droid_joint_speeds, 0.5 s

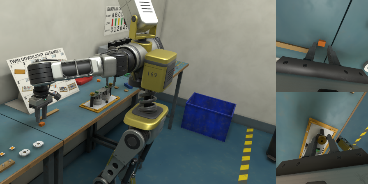R joints 56 66 -73 133 -110 88 121, 308 -233 97, 0 0 -100, -83 -56 0, 34. L joints 84 59 -111 106 -101 66 -128, 402 279 43, 0 0 -100, -3 100 0, 34. Torso joints 440. Base. Camera -421 1150 713, 33 -86 -38, -90 -41 13

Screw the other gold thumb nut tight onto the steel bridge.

[0.15, 0.02, -0.16, 0.00, 0.03, -0.06, -2.20, 0.69, 0.00, 0.00, 0.00, 0.00, 0.00, 0.00, 0.00, 0.69, -0.002, 0.000, 0.000, 0.000]
